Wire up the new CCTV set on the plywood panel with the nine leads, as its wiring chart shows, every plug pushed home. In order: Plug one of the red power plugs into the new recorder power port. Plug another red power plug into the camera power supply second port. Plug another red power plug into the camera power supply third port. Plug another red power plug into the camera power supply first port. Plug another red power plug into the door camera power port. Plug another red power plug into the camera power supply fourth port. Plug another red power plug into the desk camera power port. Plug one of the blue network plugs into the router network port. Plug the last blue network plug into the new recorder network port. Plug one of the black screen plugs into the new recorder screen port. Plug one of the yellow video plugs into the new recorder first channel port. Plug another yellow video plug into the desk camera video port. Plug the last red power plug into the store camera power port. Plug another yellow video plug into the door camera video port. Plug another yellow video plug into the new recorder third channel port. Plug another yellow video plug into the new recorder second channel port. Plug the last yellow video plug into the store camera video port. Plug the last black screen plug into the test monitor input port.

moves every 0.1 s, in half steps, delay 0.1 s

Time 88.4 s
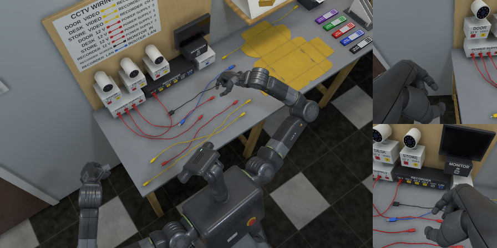C563 R527796445457588481460500592014t514527624i515567625m507544574r490540566l479539559e616804420 L408796355529588537578500438014t515474624i515432626m506456574r490460566l478461559e402804258

B502434508
B503437507
B503442507
B502447506
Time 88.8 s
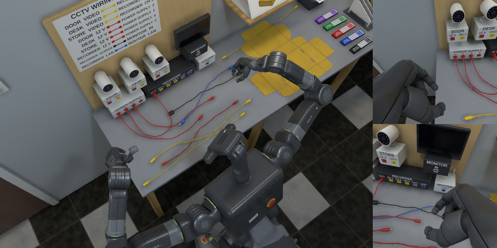C563 R546796463457588480458500591014t514527624i515567625m507544574r490540566l479539559e635804441 L429796370528588538580500440014t515474624i515432626m506456574r490460566l478461559e426804274

B501453506
B501460505
B501466504
B501473503
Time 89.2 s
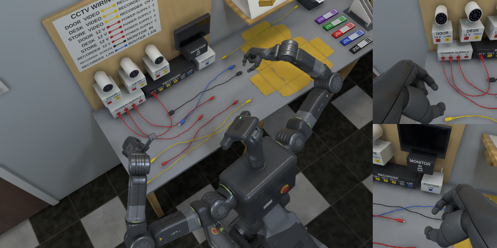C563 R558796476457588479457500590014t514527624i515567625m507544574r490540566l479539559e649804456 L443796380528588538581500441014t515474624i515432626m506456574r490460566l478461559e443804285

B501480502
B501489501
hold
hold
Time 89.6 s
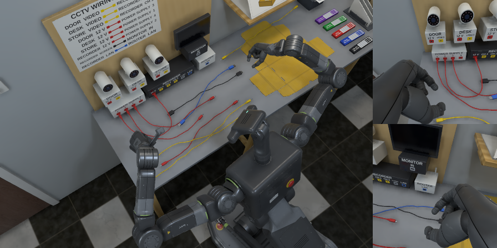C563 R563796481457588479456501590014t514527624i515567625m507544574r490540566l479539559e655804462 L448796385528588538581500441014t515474624i515432626m506456574r490460566l478461559e450804290

hold
hold
hold
hold
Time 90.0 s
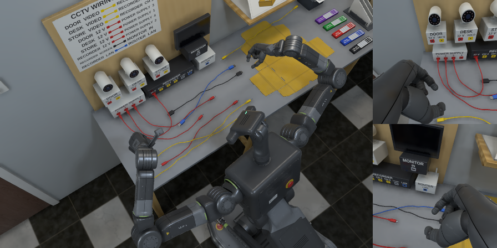C563 R562796480458588479456500590014t514527624i515567625m507544574r490540566l479539559e655804462 L448796384528588539581500441014t515474624i515432626m506456574r490460566l478461559e450804290

hold
hold
L515510517502502498500t500501500i500499500
L533522539504506498500
L549536560504508496500
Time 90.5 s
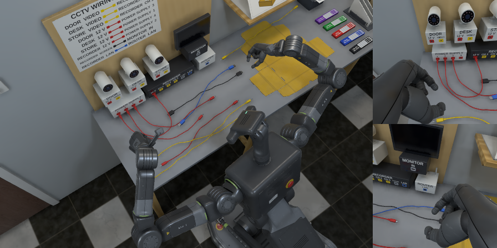C563 R562796480458588479456500590014t514527624i515567625m507544574r490540566l479539559e655804462 L449797386528588539581500441015t515474624i515432626m506456574r490460566l478461559e449804291

L556542572506510494500
L563546579506510494500
L563546579507510493500e488484545
L563546579507510493500
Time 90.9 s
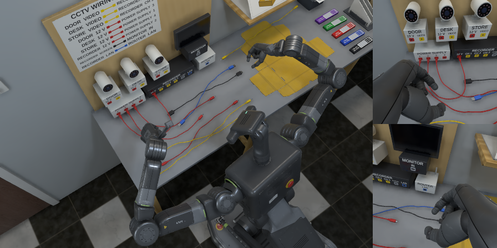C563 R562796480458588479456500590014t514527624i515567625m507544574r490540566l479539559e655804462 L460805400534585539577499436016t515474624i515431626m506456574r490460566l478461559e447803298

L563546579507510493500
L563548579507510493500
L563548579507510493500
L562546577507510493500e492490577
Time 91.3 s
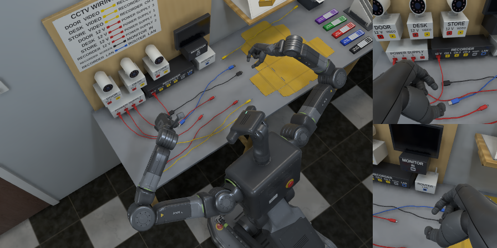C563 R563796480458588479456500590014t514527624i515567625m507544574r490540566l479539559e655804462 L473816418541582540571498430016t515475624i515431626m506456574r490460566l478461559e444800310

L563546579507510493500
L563546579508510495500
L561546579508510495500
L561546579507510493500
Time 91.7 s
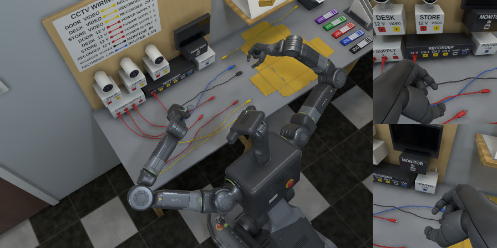C563 R563796480458588479456500590014t514527624i515567625m507544574r490540566l479539559e655804462 L487826435548578540566499425016t515475624i515431626m506456574r490460566l478461559e442799327

L561546579507510493500
L561546579507510493500e516522595
L558544578506510494500
L549540566506508496500
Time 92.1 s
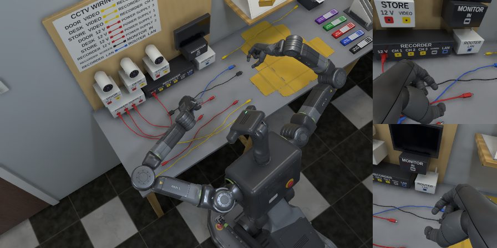C563 R563796480458588479456500590014t514527624i515567625m507544574r490540566l479539559e655804462 L500836452555574539559499419016t515475624i515431626m506456574r490460566l478461559e444804347

L541540555506506496500
L523540534
L509538513
L500522500
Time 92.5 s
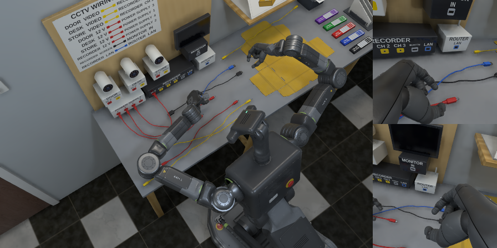C563 R563796481458588479456500590014t514527624i515567625m507544574r490540566l479539559e655804462 L509845464559571538555499416016t515475624i515431626m506456574r490460566l478461559e447810360

hold
L498498498
hold
hold
hold
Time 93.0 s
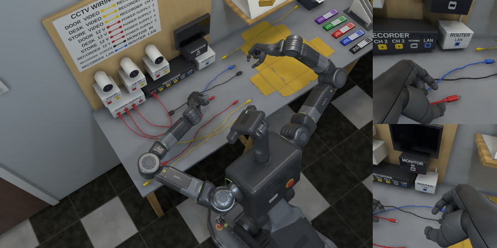C563 R563796480458588479456500590014t514527624i515567625m507544574r490540566l479539559e655804462 L509848464559571539555500417016t515475624i515431626m506456574r490460566l478461559e447812361

hold
L498496496
hold
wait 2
L517506511497502508500
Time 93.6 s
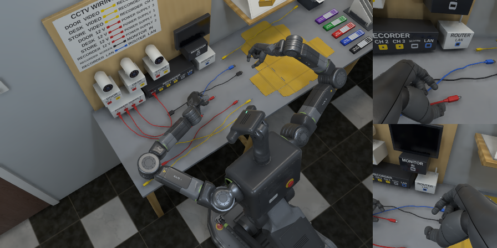C563 R563796480458588479456500590014t514527624i515567625m507544574r490540566l479539559e655804462 L509848464559571539555500417016t515475624i515431626m506456574r490460566l478461559e447812361

L532516524491502515500
L541524531489502519500e537478561
L536526527489500517500t500498500i500504500
L523526516495500510500t500492500i500509500
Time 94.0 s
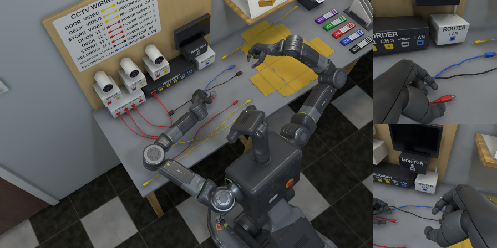C563 R563796481458588479456501590014t514527624i515567625m507544574r490540566l479539559e655804462 L515852469552579534554500416016t515474624i515431626m506456574r490460566l478461559e452810369

L512526505t500496500i500505499
L502516500500500500500t501493499i501508498m500500499r500500499
Lt500500501i501503500m500501500r500500501
Lt499498501i500502501m500501500
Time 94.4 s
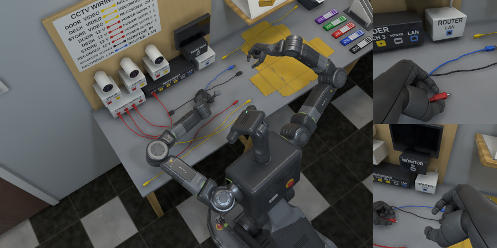C563 R562796480458588479456500590014t514527624i515567625m507544574r490540566l479539559e655804462 L517856471550581532554500416005t516468624i516441624m506456574r490460565l478461559e455810374

Lt499497500i500501501r500500501
Lt499496499i500503499
Lt500486496i502513496m500499498r500500497l500500499
Lt501479492i504521491m500500497l501500497
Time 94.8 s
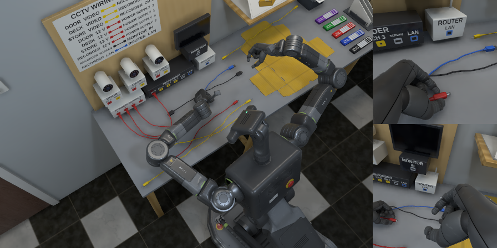C563 R563796480458588479456500590014t514527624i515567625m507544574r490540566l479539559e655804462 L517856471550581532554500416002t517466624i516442625m506457574r490460566l478461559e455810374

Lt501477491i504522490m500500497r500500497
Lt500478492i500520491m500500497r500500497l501499497
Lt501480492m500500497r500500497
Lt501481493i498519492m500500497r500500497l500500498
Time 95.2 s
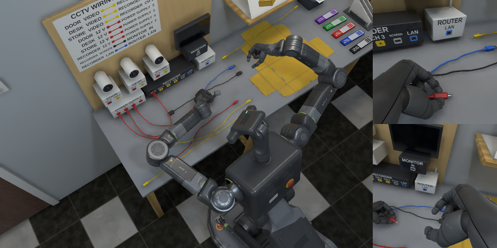C563 R563796480458588479456500590014t514527624i515567625m507544574r490540566l479539559e655804462 L518856471550581532554500416000t517464624i525445625m506457570r490460562l479460556e455810374

Lt503483494i493516493m500500497r500500497l500500498
Lt504485495m500500497l500500498
L502500494500494500500t505488496i494514494m500500497r500499497l500499498
L509496489500482500500t504490497i496512495m500500497l500499498
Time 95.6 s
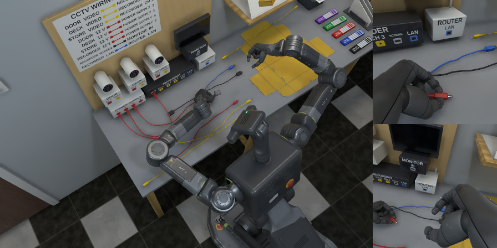C563 R563796480458588479456500590014t514527624i515567625m507544574r490540566l479539559e655804462 L517856471550581532555500416000t517464624i521444626m506457566r490460559l479460553e455810374

L517492485500472500500t503491497i497510496m500499498
L519492482502464500500t501493498i500506498m500499498r499499499l500499499
L517496481502462500500t498496499i500503499m500499500
L517498481502462500500m500500502r500499501l500500502
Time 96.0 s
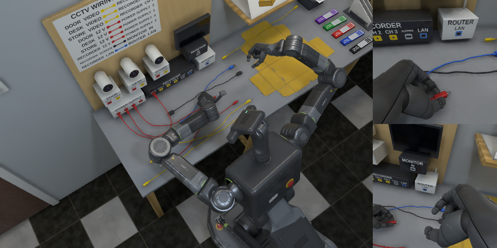C563 R563796480458588479456500590014t514527624i515567625m507544574r490540566l479539559e655804462 L520856468542580542571500430001t519465624i516443626m506456563r490458557l478459551e458810377

L515498483500462500500t499495498i501505498m500500503r500500502
L517498485500462500500t500494498i501506498
L515498485500466500500
L513500485500472500500t501491498i502510497m500500499
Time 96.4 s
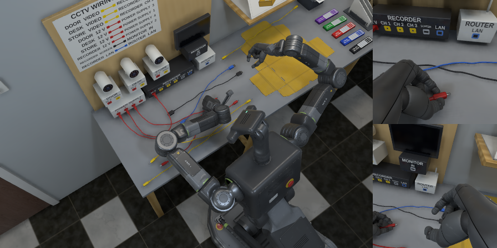C563 R563796480458588479456500590014t514527624i515567625m507544574r490540566l479539559e655804462 L523856466529580552587500451002t517465624i516442625m506456566r490458559l478459553e465809385

L507502489498480500500t501495499i501505499
Lt500501500i499500500m500501500
L500498498500498502500i499499500m500500501
Lt500502500i500498500
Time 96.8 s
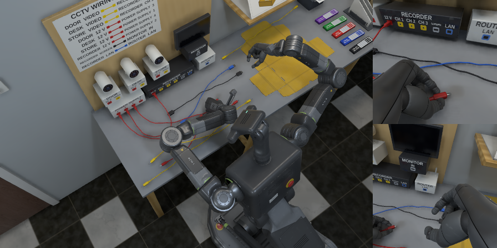C563 R563796480458588479456500590014t514527624i515567625m507544574r490540566l479539559e655804462 L524856464523580555593500462003t517467624i516442626m506456566r490458559l478459553e470809389

Lt500502500i500497500
Lt500503500i499497500
Lt499508500i499491500m500500502r500500502l500501502
Lt499508500m500502504r500501505l500501504
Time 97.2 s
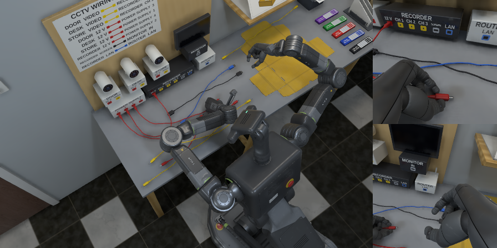C563 R563796480458588479456500590014t514527624i515567625m507544574r490540566l479539559e655804462 L524856464522580555592501462007t517469624i516439626m506456566r490458559l478459553e470809389

Li500492500m500501504l500500503
Lt499503500i500495499m500501504r500501504l500500502
Lt499502500i500499500r500500502l500500502
Lt498502500m500500502r500500502
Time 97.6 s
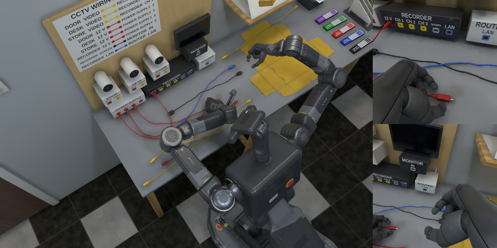C563 R563796480458588479456500590014t514527624i515567625m507544574r490540566l479539559e655804462 L524856464522580555592501462017t516475624i515430625m507457572r490460564l478460557e470809389

Lm500499502l501500501
Li500502500l501501501
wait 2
L500498498500504498500
L498498498502512498500t498501501
L496496498506522496500
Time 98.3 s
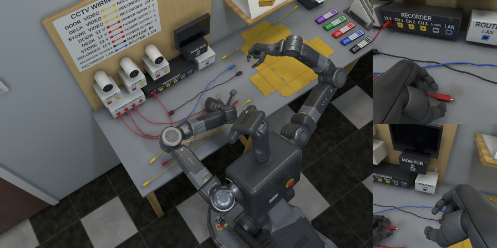C563 R563796480458588479456500590014t514527624i515567625m507544574r490540566l479539559e655804462 L524856464523580555592500461017t515476624i515432626m507456574r490460566l479461559e469809389

L494494498506530496500
L492492501508534495500
L494490502507534493500t500499500
L494492500507536493500t501498500e463508459
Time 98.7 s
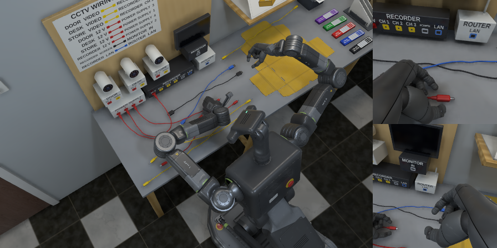C563 R563796480458588479456500590014t514527624i515567625m507544574r490540566l479539559e655804462 L523855465536578552583500444018t514477625i515432626m507456574r490460566l479461559e462811382

L494492500507536493500t501498499e467506459
L492492501508532495500
L494490500508528495500
L494494500506522496500
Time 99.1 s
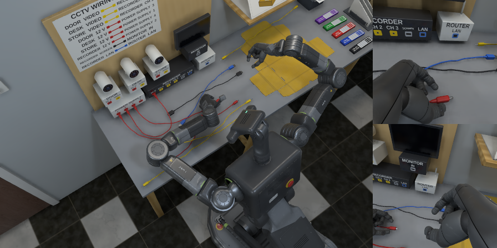C563 R563796480457588479456500590014t514527624i515567625m507544574r490540566l479539559e655804462 L523854465551573545566500425016t515475624i515432626m507456574r490460566l479461559e455812374

L496496500504518496500
L498496500502512498500
hold
hold
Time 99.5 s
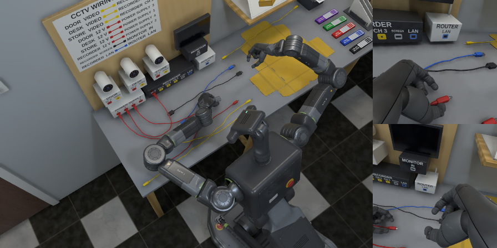C563 R563796480458588479456500590014t514527624i515567625m507544574r490540566l479539559e655804462 L522853466559571539556500417016t515475624i515432626m507456574r490460566l479461559e452813370

hold
L506506498496494504500
L510514499493488509500t500498500i499503500
L514516499493486509500t500493500i500508500
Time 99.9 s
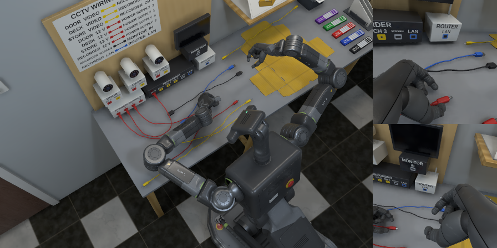C563 R563796480458588479456500590014t514527624i515567625m507544574r490540566l479539559e655804462 L522854466557572539557500418016t515475624i515432626m507456574r490460566l479461559e453813371

L510512499495488508500t500489500i500506500
L506506498496492504500i501506500
Lt500497500i501505500
Lt499500500i500503499
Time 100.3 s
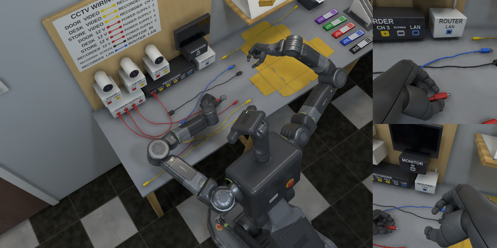C563 R563796480457588479456500590014t514527624i515567625m507544574r490540566l479539559e655804462 L524856466550576541563500422004t516466624i516438626m507456574r490460566l479461559e456812375

Lt500491497i501512496m500500499r500500499l500500499
Lt501482494i503519493m500500497r500500497l500500497
Lt501476490i504522490l501500497
Lm500500497r500500497
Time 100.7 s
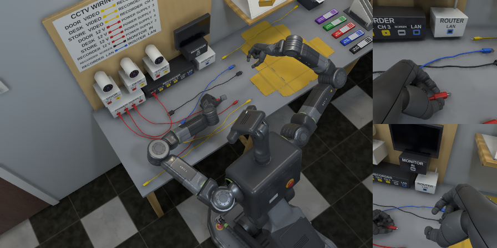C563 R563796480458588479456500590014t514527624i515567625m507544574r490540566l479539559e655804462 L524856466550576541563500423000t517465624i516443625m507456573r490460565l478461558e456812376

Lt501478491i503521491m500500497r500500497l501499498
Lm500500497l500499498
Lm500500497r500500497l500500498
Lt501480492i504519492m500500497l500500498
